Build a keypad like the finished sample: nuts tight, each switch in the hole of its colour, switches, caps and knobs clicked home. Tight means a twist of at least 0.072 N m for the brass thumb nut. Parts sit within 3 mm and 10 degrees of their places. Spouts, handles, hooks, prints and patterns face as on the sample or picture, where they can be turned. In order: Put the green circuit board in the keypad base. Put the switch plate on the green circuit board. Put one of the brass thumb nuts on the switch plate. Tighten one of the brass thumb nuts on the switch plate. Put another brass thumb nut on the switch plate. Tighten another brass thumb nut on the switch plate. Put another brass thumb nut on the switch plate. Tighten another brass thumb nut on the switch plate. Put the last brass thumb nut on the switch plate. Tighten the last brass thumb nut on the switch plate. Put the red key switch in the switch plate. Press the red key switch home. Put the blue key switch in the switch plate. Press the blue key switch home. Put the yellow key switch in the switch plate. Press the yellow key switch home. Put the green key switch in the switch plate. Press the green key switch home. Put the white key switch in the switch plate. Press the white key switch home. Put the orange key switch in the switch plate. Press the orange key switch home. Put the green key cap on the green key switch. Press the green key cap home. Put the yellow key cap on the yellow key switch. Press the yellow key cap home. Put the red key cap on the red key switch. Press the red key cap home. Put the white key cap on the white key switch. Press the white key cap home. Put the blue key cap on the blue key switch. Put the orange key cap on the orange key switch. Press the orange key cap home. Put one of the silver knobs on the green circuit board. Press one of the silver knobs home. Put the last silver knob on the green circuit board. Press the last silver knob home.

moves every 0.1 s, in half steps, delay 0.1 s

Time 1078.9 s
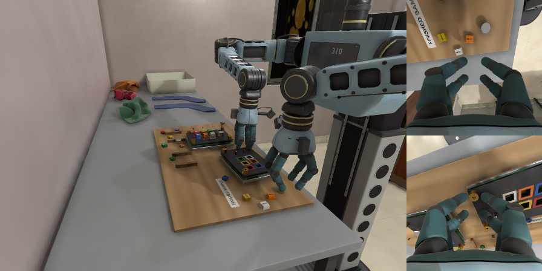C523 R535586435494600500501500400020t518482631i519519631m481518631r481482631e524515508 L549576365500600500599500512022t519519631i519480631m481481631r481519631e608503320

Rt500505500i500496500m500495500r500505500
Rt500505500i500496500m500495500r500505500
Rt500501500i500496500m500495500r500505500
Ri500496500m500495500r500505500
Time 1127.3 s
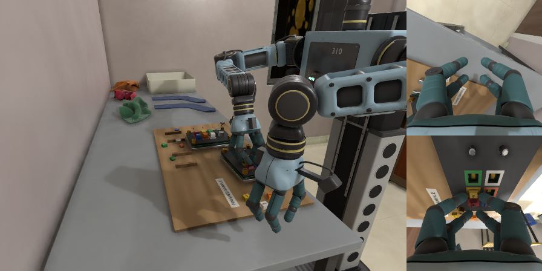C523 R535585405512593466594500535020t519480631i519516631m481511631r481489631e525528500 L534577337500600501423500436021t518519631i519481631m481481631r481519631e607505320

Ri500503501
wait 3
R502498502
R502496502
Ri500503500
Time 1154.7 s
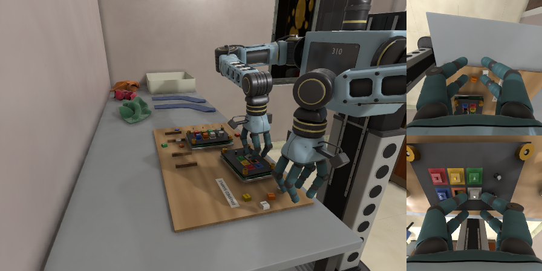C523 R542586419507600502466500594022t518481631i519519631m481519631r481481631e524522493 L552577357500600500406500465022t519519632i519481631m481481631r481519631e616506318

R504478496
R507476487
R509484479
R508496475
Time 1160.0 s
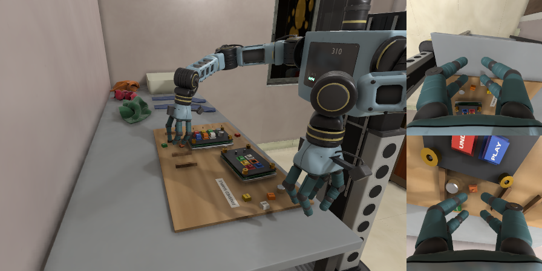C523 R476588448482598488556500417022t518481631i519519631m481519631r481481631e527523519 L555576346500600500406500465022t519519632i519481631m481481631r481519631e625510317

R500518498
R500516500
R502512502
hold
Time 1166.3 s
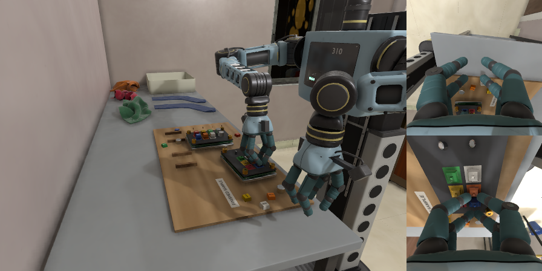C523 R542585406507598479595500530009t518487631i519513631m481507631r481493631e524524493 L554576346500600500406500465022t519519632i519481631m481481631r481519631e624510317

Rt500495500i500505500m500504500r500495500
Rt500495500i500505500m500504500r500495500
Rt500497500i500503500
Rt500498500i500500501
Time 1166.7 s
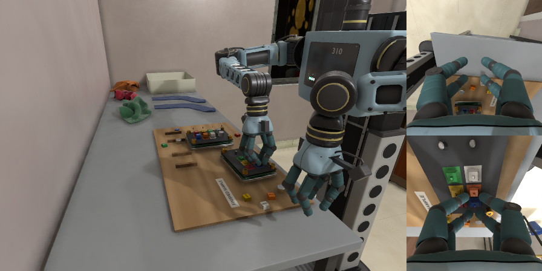C523 R542585406507598479595500530017t518483631i519517631m481510631r481489631e524524493 L554576346500600500406500465022t519519632i519481631m481481631r481519631e624510317

Rt500498501i500499501
Ri500499500
Rt500498501
hold
Rt500497501
Rt500497500
hold
Rt500496500
R500498502t500496501
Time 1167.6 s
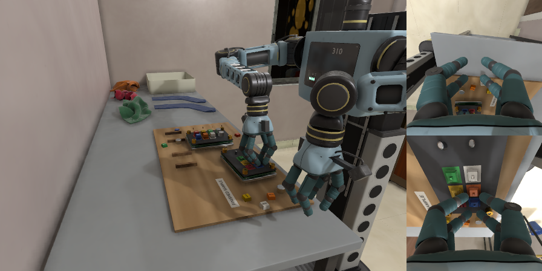C523 R542585406507598479595500530017t518483630i519516631m481512631r481488631e524524493 L554576346500600500406500465022t519519632i519481631m481481631r481519631e624510317

R500496502
hold
hold
hold
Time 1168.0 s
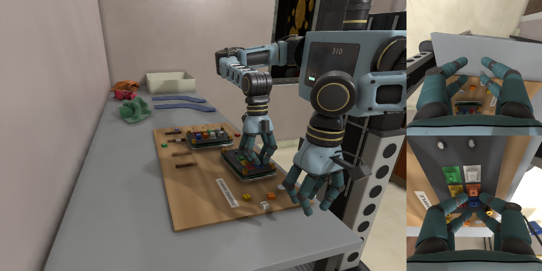C523 R542585406507598479595500530018t518482631i519516631m481512631r481488631e524524493 L554576346500600500406500465022t519519632i519481631m481481631r481519631e624510317

hold
R500492502
R502486504
R507480508t500497501
R515482513t500501500m500504500r500496500
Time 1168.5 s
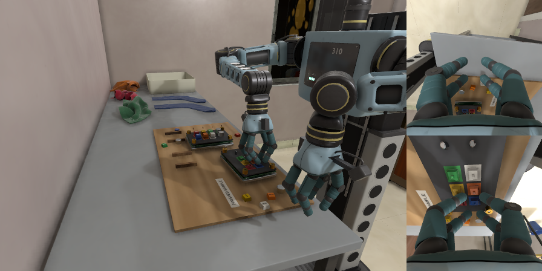C523 R542583406507598479595500530021t518479631i519516631m481512631r481488631e524523493 L554576346500600500406500465022t519519632i519481631m481481631r481519631e624510317

R521488514t500504500m500505500
R523498516r500496500
R517508513
R509516507
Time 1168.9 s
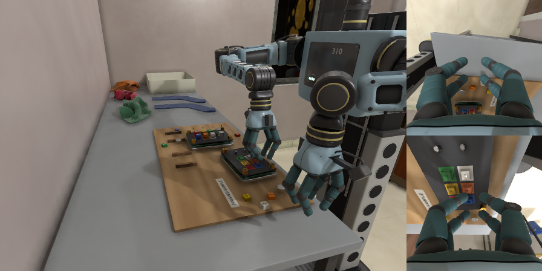C523 R545582408507598479595500530017t518483631i519516631m481516631r481484631e524523494 L554576346500600500406500465022t519519632i519481631m481481631r481519631e624510317

R502520504m500501500
R502520504
R502522504
R504522504
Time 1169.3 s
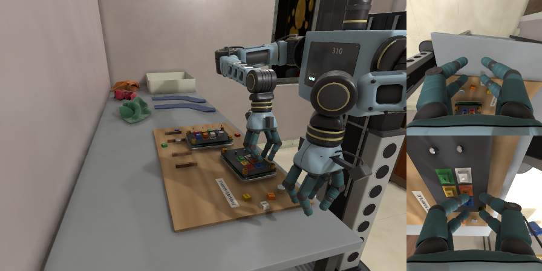C523 R545584408506598479595501530016t518484630i519516631m481517631r481483631e524524494 L555576347500600500406500465022t519519632i519481631m481481631r481519631e624510317

Rt501498501
R504520504
hold
Rt501498502
Rt502497503
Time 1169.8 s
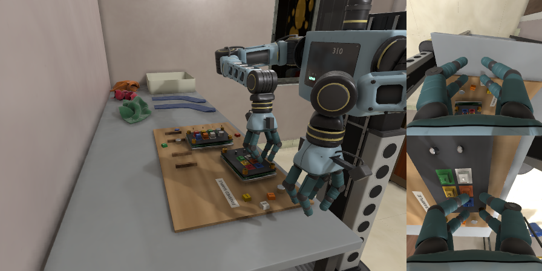C523 R545584408505598479595502531016t518484630i519516631m481517631r481483631e524524494 L555576346500600500406500465022t519519632i519481631m481481631r481519631e624510317

hold
R504512504t502493503i500503500m500503500r500497500
R504498504t502493503
R495488508500500496500t502492503m500502500
R479480514t501493503
R456478525502496498500e496480528
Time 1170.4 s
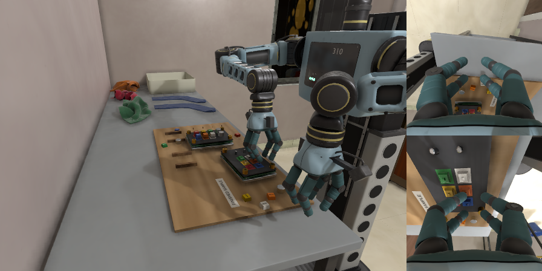C523 R544583409506598479595501531026t520477633i519519631m481519631r481481631e524523495 L554577346500600500406500465022t519519632i519481631m481481631r481519631e624510317

R431480537504494500500t499502499
R405486549504492502500t499504498
R382492559506490502500
R368496566506488504500
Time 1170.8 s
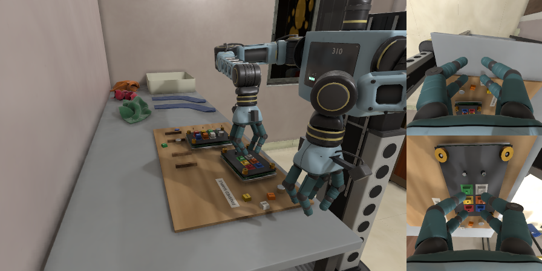C523 R530580416507598482594500535023t519480631i519519631m481519631r481480631e524520503 L554576346500600500406500465022t519519632i519481631m481481631r481519631e624510317

R361498570506488504500
R361498570506488504500
R361498570506488504500
R361500570506488506500
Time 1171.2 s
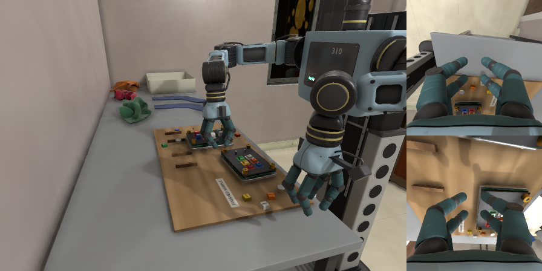C523 R507580428507599486591500541023t519480631i519519631m481519631r481480631e524519509 L554576347500600500406500465022t519519632i519481631m481481631r481519631e624510317

R359502571508488505500
R361506570508488505500
R363510568506488506500
R374518563506488506500
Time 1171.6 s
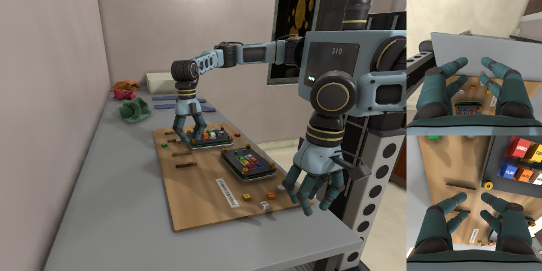C523 R483581439506599490588499548023t519480631i519519631m481519631r481480631e524519507 L554576347500600500406500465022t519519632i519481631m481481631r481519631e624510317

R390524556504490506500
R415532544504492506500
R442538530504494506500
R467536518
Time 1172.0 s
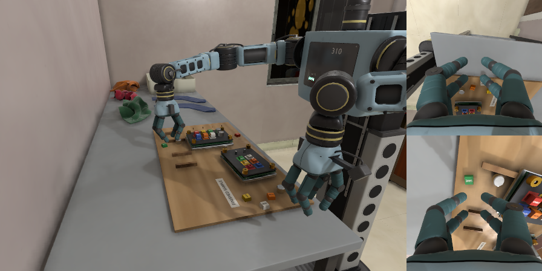C523 R467586447505600493585500552023t519480631i519519631m481519631r481480631e524522500 L554576347500600500406500465022t519519632i519481631m481481631r481519631e625510317

R487526509
R496514502
hold
hold
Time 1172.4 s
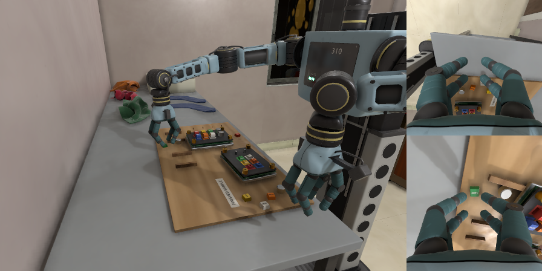C523 R465589448504600494585500553023t519480631i519519631m481519631r481480631e524523498 L554576347500600500406500465022t519519632i519481631m481481631r481519631e625510317

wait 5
R504498502
hold
hold
hold
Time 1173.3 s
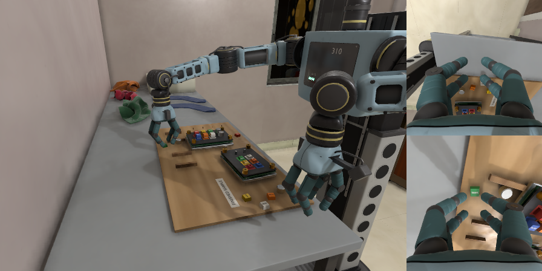C523 R466589448503600494585500553023t519480631i519519631m481519631r481480631e524523498 L554576346500600500406500465022t519519632i519481631m481481631r481519631e624510317

R500498502500516500500
R496498500500536500500
R494496498500562500500
R490496499500584500500
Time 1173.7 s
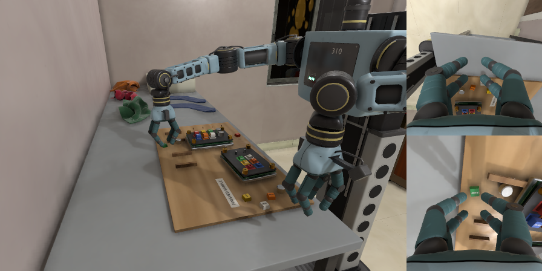C523 R465589448502600494593500538023t519480631i519519631m481519631r481480631e524523498 L554576347500600500406500465022t519519632i519481631m481481631r481519631e624510317

R488494499500606500500
R484494501500620500500
R484494505500626500500
R485494509500626500500
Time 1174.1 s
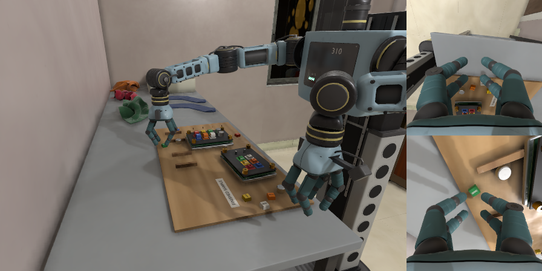C523 R462588448498600493597500475023t519480631i519519631m481519631r481480631e524523497 L554576346500600500406500465022t519519632i519481631m481481631r481519631e624510317

R487496511500616500500
R491498513500602502500
R495500510500580502500
R497502508500558500500
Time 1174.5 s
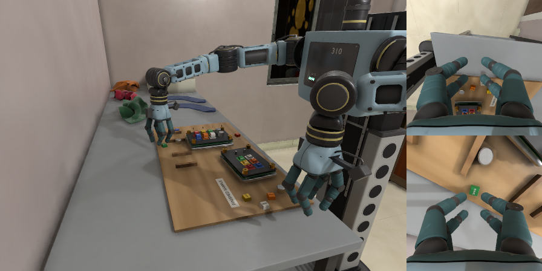C523 R460588449494600496565500424023t519480631i519519631m481519631r481480631e524522498 L554576346500600500406500465022t519519632i519481631m481481631r481519631e624510317

R498506506500534500500
R500508504
R502506504500506500500
hold
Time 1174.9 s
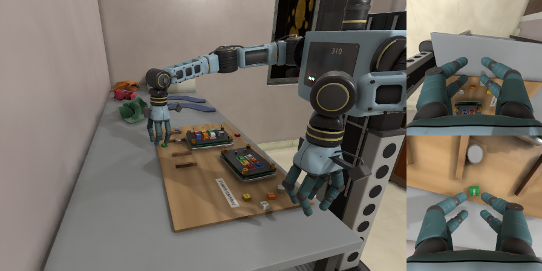C523 R459589450494600497553500415023t519480631i519519631m481519631r481480631e524523497 L554576346500600500406500465022t519519632i519481631m481481631r481519631e625510317

hold
hold
R504504502498502500500
R504510502498504500500
R504514502
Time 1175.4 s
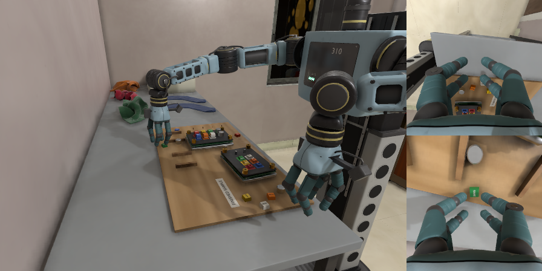C523 R460590450494600496552500415023t519480631i519519631m481519631r481480631e524523497 L554576346500600500406500465022t519519632i519481631m481481631r481519631e625510317

R502514502
R502512502
R502508502
hold
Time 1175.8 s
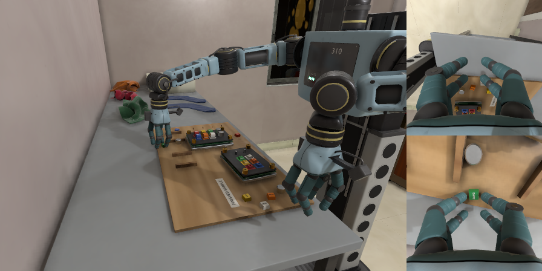C523 R460592450494600496551499414023t519480631i519519631m481519631r481480631e524524497 L554576346500600500406500465022t519519632i519481631m481481631r481519631e625510317

hold
hold
Rt500505500i500495500m500495500r500505500
hold
Rt500505500m500495500r500505500
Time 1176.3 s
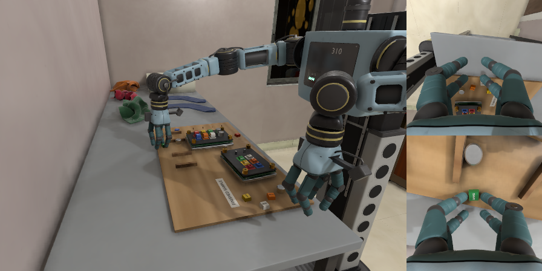C523 R460592450494600496551499414016t519483631i519516631m481516631r481483631e524524497 L554576346500600500406500465022t519519632i519481631m481481631r481519631e625510317

Rt500505500i500495500m500495500r500505500
Rt500505500i500495500m500495500r500505500
Rt499500500i500501500m500495500r500505500
Ri500500499m500495500r500505500
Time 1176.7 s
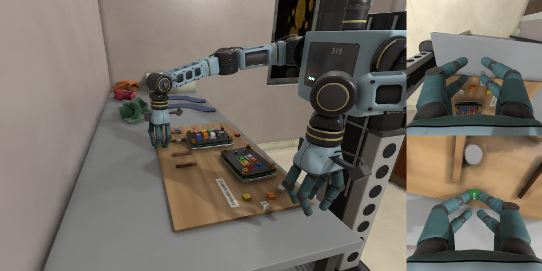C523 R460592450494600496551499414013t519486632i519515632m481511631r481489631e524524497 L554576347500600500406500465022t519519632i519481631m481481631r481519631e624510317

Ri500500499m500495500r500505500
R502500502m500495500r500505500
Rt500503499i500497499m500498499r500502499
Rt500506498i500493498m500495497r500504497
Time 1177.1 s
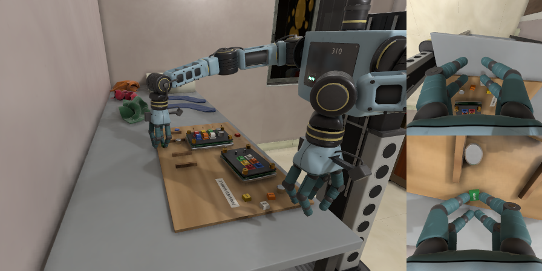C523 R460592450494600496551499414014t518485631i519515631m481507631r481493631e524524497 L554576346500600500406500465022t519519632i519481631m481481631r481519631e624510317

Rr500504497
Rr500505498
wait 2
R504486500500488502500
R510472497500472502500
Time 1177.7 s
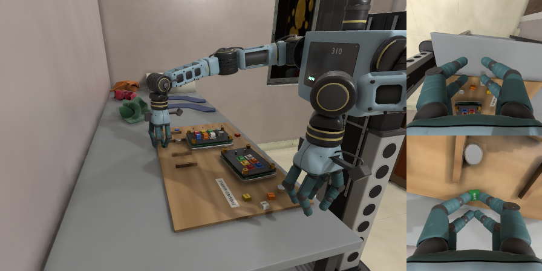C523 R460592450494600496552499414011t518487631i519515631m481506630r481493630e524524497 L554576346500600500406500465022t519519632i519481631m481481631r481519631e624510317

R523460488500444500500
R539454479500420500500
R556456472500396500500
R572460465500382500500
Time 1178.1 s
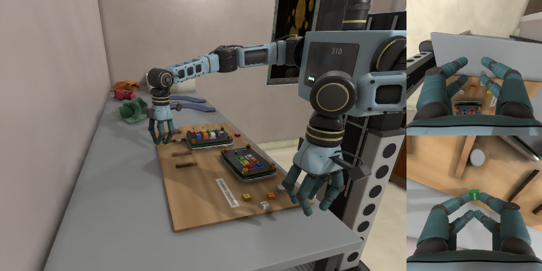C523 R463586447495600494576500436011t518487631i519515631m481506630r481494630e524521501 L554576347500600500406500465022t519519632i519481631m481481631r481519631e625510317

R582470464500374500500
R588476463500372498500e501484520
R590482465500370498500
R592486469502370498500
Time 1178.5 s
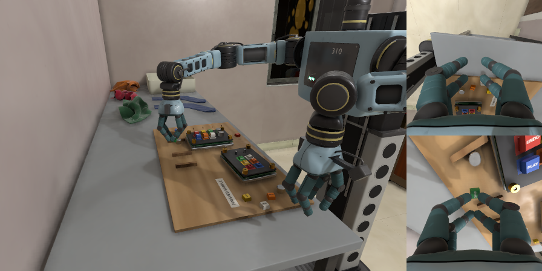C523 R476581441499600493600501501004t518490630i519511630m481506630r481494630e524518505 L554576347500600500406500465022t519519632i519481631m481481631r481519631e624510317

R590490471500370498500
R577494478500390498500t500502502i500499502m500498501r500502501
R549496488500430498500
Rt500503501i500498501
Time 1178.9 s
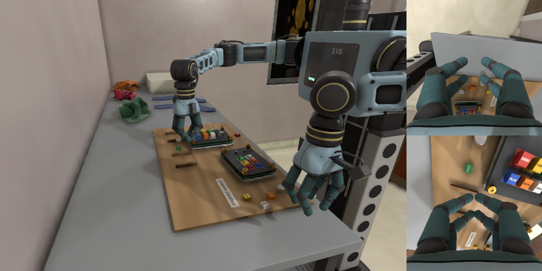C523 R490580436504600495576500565001t518492631i519509630m481507631r481493631e524518506 L554576346500600500406500465022t519519632i519481631m481481631r481519631e624510317

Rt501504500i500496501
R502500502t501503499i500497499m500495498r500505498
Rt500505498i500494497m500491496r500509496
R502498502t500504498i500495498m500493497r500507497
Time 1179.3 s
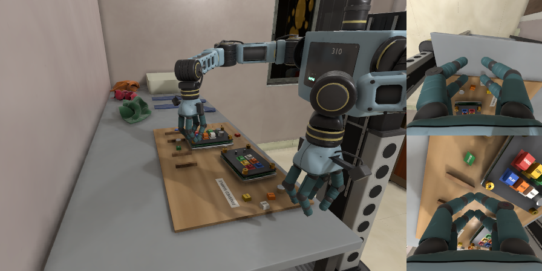C523 R492580436505600495570500571000t519494631i519507631m481506632r481494632e524518506 L554576346500600500406500465022t519519632i519481631m481481631r481519631e624510317

R502492502t500502498i500496498m500494497r500505497
R502482502t500496500i500502500m500501499r500498499
R500470502t500489500i500509500m500510499r500490499
R500460502t500487500i500512500m500513499r500487499
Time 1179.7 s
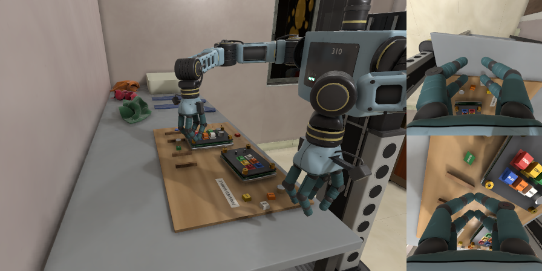C523 R492578435505600495570500571003t519490631i519509631m481508631r481491631e524517506 L554576346500600500406500465022t519519632i519481631m481481631r481519631e624510317

R502458502t500490500m500511500r500489500
R502464502
R502474504
hold
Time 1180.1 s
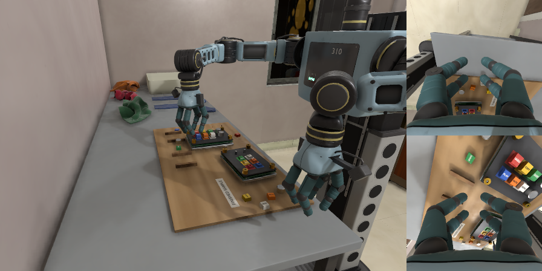C523 R492572435505600495571500571022t519480631i519519631m481519631r481481631e524514507 L554576346500600500406500465022t519519632i519481631m481481631r481519631e624510317

hold
hold
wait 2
R494500504500514500500
R486500507500530500500
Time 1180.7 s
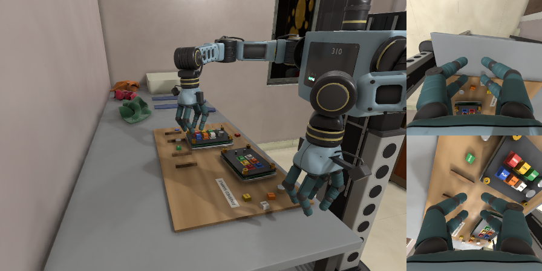C523 R491571436505600495572500570023t519480631i519519631m481519631r481480631e524514507 L554576346500600500406500465022t519519632i519481631m481481631r481519631e624510317

R475500510500556500500
R465500515500576502500
R455502519500598502500
R448506524500612502500
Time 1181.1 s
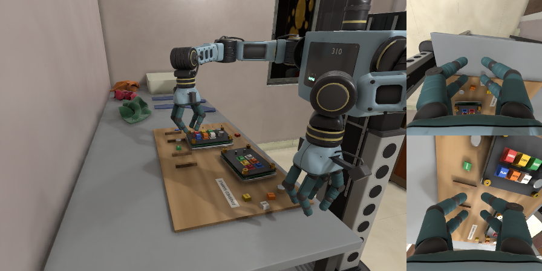C523 R486571437503600494593500538023t519480631i519519631m481519631r481480631e524514507 L554576346500600500406500465022t519519632i519481631m481481631r481519631e624510317

R450518524500620500500
R454530523500622500500
R461540521500624502500
R469546520500624502500
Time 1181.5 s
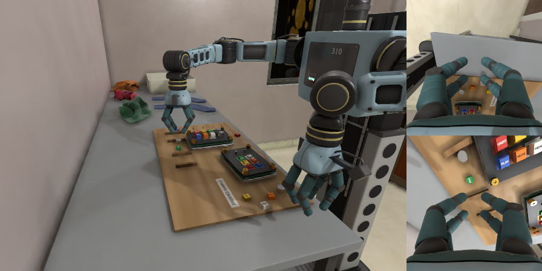C523 R478575441498600494595500470023t519480631i519519631m481519631r481480631e524516507 L554576346500600500406500465022t519519632i519481631m481481631r481519631e624510317

R477548518500622502500
R483548517500618502500
R487544517500608502500
R491538517500594502500
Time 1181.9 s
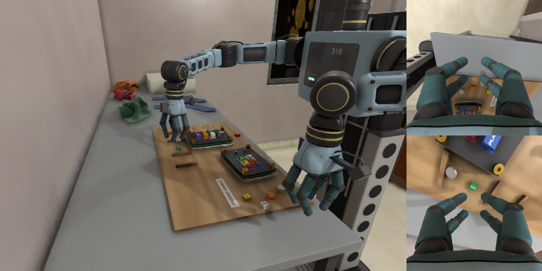C523 R474583444494600497555500416023t519480631i519519631m481519631r481480631e524519506 L554576347500600500406500465022t519519632i519481631m481481631r481519631e625510317

R495532512498574500500
R499524510498554500500
R500518506500532500500
R502512504
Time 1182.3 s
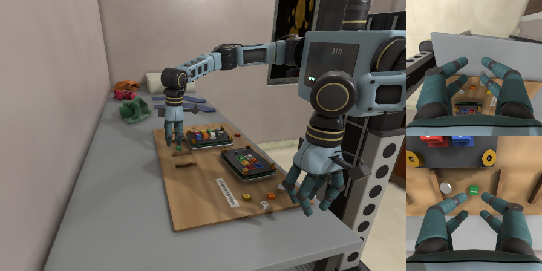C523 R473588446493600498522500402023t519480631i519519631m481519631r481480631e524521506 L554576347500600500406500465022t519519632i519481631m481481631r481519631e625510317

hold
hold
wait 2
R500504504498502500500
R500510504498504500500
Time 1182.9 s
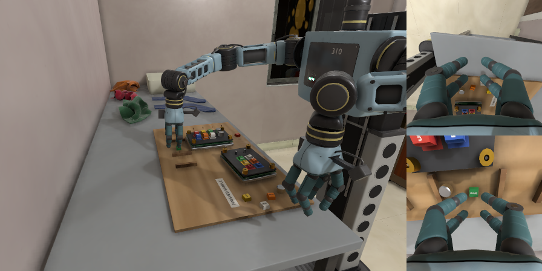C523 R473589445493600499520500402023t519480631i519519631m481519631r481480631e524522506 L554576347500600500406500465022t519519632i519481631m481481631r481519631e624510317

R500514504
R500514502
R502512502
R502510502
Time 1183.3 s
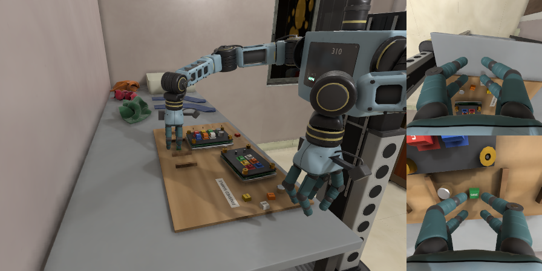C523 R473591446493600498518500402023t519480631i519519631m481519631r481480631e524523506 L554576347500600500406500465022t519519632i519481631m481481631r481519631e624510317

hold
hold
hold
hold
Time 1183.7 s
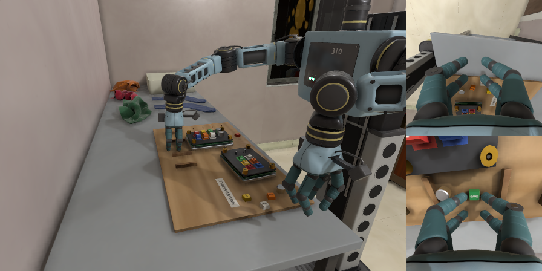C523 R473593446493600498518500402023t519480631i519519631m481519631r481480631e524523506 L554576347500600500406500465022t519519632i519481631m481481631r481519631e624510317

Rt500505500i500495500m500495500r500505500
hold
Rt500505500i500495500m500495500r500505500
Rt500505500i500495500m500495500r500505500
Rt500501500i500499500m500495500r500505500
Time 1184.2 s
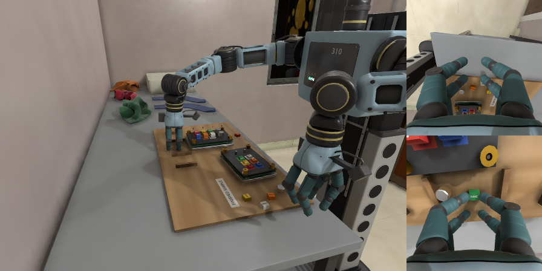C523 R473593446493600498518500402013t519485631i519515631m481514631r481486631e524523506 L554576346500600500406500465022t519519632i519481631m481481631r481519631e624510317

Rt500499500m500495500r500505500
Rm500495500r500505500
Rm500495500r500505500
Rm500495500r500505500
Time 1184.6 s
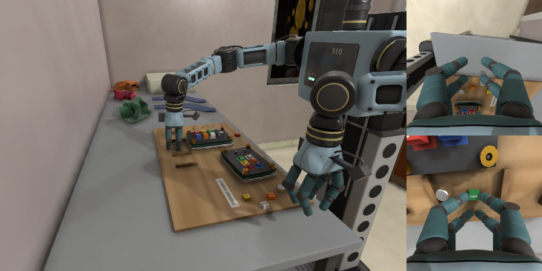C523 R473593446493600498518500402014t519484631i519515631m481508631r481492631e524523506 L554576346500600500406500465022t519519632i519481631m481481631r481519631e624510317

Rt500503499i500497499m500498499r500502499
Rt500505498i500493497m500495497r500505497
hold
Rt500504499i500493498
hold
